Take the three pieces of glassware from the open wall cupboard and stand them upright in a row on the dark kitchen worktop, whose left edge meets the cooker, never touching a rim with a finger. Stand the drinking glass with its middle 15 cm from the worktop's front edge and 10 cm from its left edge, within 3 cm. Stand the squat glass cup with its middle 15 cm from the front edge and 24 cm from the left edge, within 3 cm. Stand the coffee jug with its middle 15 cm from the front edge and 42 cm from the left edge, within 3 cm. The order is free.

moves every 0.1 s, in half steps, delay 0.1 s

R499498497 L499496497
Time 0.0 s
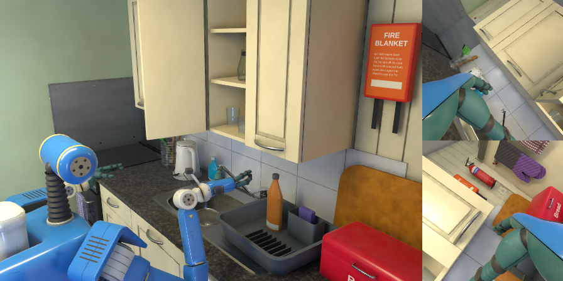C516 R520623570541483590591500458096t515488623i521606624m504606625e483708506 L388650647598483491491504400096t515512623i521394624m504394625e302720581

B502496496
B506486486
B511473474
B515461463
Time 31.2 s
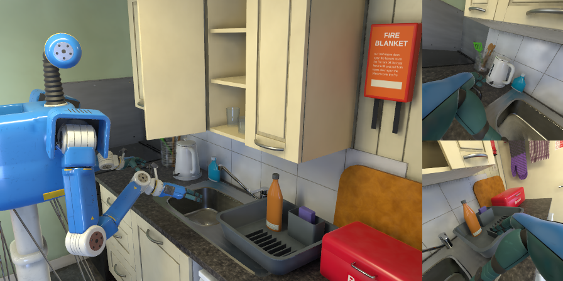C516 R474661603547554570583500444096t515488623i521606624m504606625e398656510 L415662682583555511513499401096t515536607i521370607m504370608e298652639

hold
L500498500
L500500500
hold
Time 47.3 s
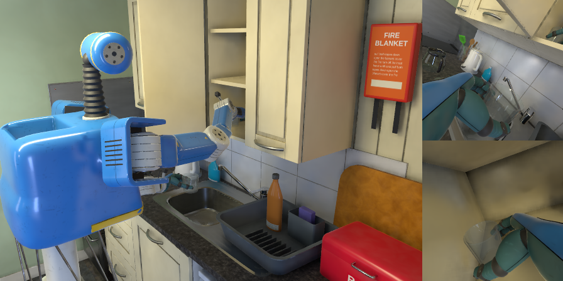C516 R525597680475552582596500529069t515504625i521591626m504587625e499590552 L473659628592534520521500402062t515492624i521414625m504415625e352652591

Rt500504500i500497500m500495500
Rt500504500i500497500m500495500
Rt500504500i500497500m500499500
Rt500504500i500497500m500501500
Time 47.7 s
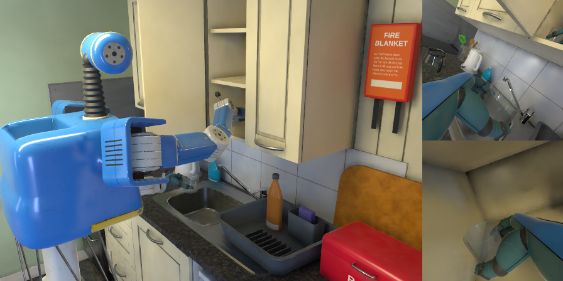C516 R525597680475552582596500529060t515509625i521587626m504582625e499590552 L473659628592534520521500402062t515492624i521414625m504415625e352652591

Rt500499500i500496500
hold
Ri500496500
Rt500503500i500499500m500499500
Rt500511499i500495499m500496499
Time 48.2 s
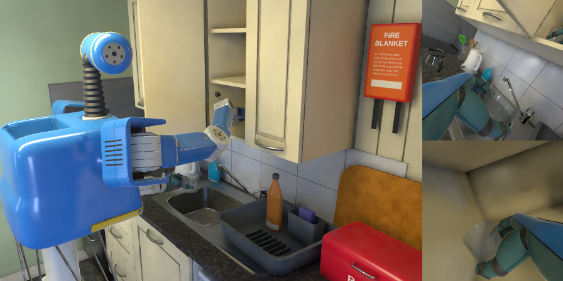C516 R525597680475552582596500529058t515510625i521583626m504583625e499590552 L473659628592534520521500402062t515492624i521414625m504415625e352652591

Rt501518498i500491499m500494499
Rt501518498i500489499m500494499
Rt501519498i500487499m500492499
Ri500486499
Rm500492499
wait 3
R496494494
hold
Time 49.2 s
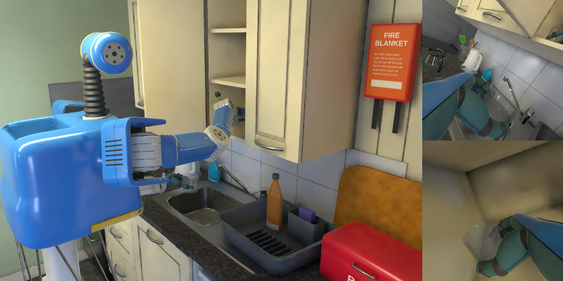C516 R525597680475552582596500529054t515512624i521581626m504581625e499590552 L473659628592534520521500402062t515492624i521414625m504415625e352652591

hold
Rt502520498i499488499
hold
hold
R499482493502500501500
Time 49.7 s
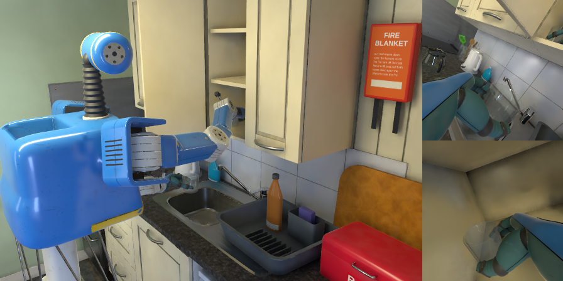C516 R525597680475552582596500529054t515512625i521582626m504581625e499590552 L473659628592534520521500402062t515492624i521414625m504415625e352652591

R496472489
R490470475e521500483
R483474457502500501500
R474484433502498501500
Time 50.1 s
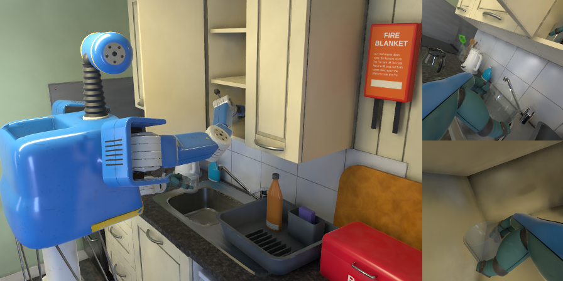C516 R523593677475551582596500529054t515512625i520582626m504581625e504591548 L473660629592534520521500402062t515492624i521414625m504415625e352653591

R467492416
R460496406502496501500
R456494402e535548435 L500496496500498500500
R454496401500496500500e531542435
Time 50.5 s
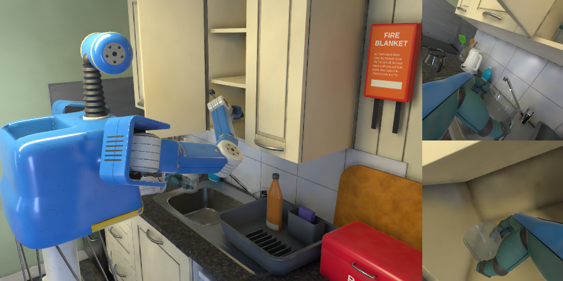C516 R515592657473550582595500531054t515512625i520582626m504581625e512603534 L473659628592534520522500402062t515492624i521414625m504415625e352653591

R455496403e525538439
R455500403500496500500e520536439
R459506403e516536439
R470528408e513542431
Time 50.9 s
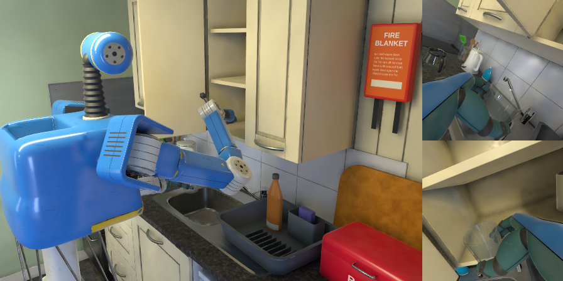C516 R507592640472550582595500532054t515512625i520582626m504581625e517612520 L473659628592534520522500402062t515492624i521414625m504415625e353653591

R488550419499496502500e506548426
R500566429499498502500e499552422
R511570439e491548425
R515570445498504499500e488544428
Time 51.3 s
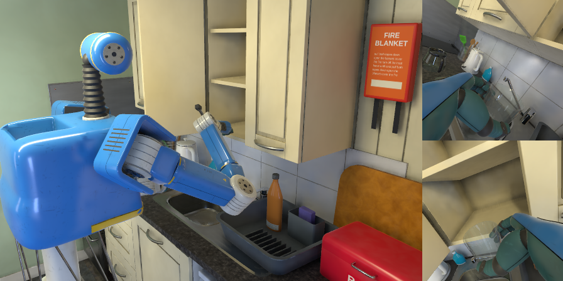C516 R505606622471550582594500533054t515512625i520582626m504581625e517623504 L473659628592534520522500402062t515492624i521414625m504415625e353653591

R516568448498506499500e486538431
R517570446500506500500e481538427
R518574442500510500500e476540424
R522574435500514500500e470538424
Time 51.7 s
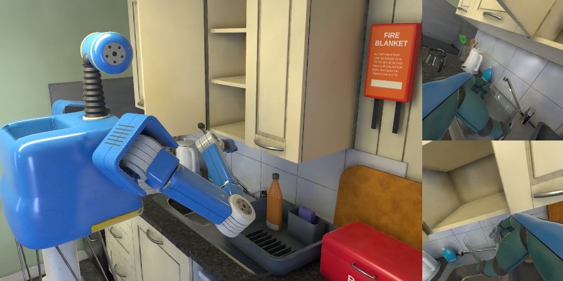C516 R510622611476550583596500528054t515512625i520582626m504581625e513631489 L473660628592534520522500402062t515492624i521414625m504415625e353653591

R524574430500516500500t503520497e463536418
R524570425500518500500e456534420
R524568421500522500500e451530421
R524564416500526500500e446528422
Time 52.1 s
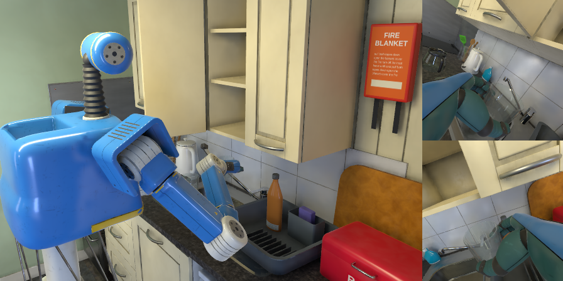C516 R516638595488551585599500514054t516512625i520582626m504581625e504638471 L473659628592534520522500402062t515492624i521414625m504415625e353653591

R522556415500526500500e444524427
R524552412500528500500e439520432
R521546408500532500500e434518433
R519538407500534500500e433514442
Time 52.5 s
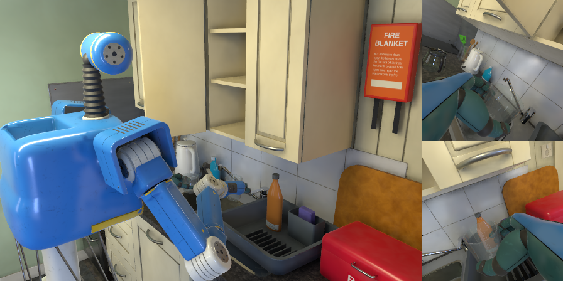C516 R522649579503550586600500496054t516512625i520582626m504581625e490643455 L473659628592534520522500402062t515492624i521414625m504415625e353653591

R519532409501534498500e434510447
R515526416501532498500e441506457
R512518428500528500500e451504468
R509510444500522500500e462504478
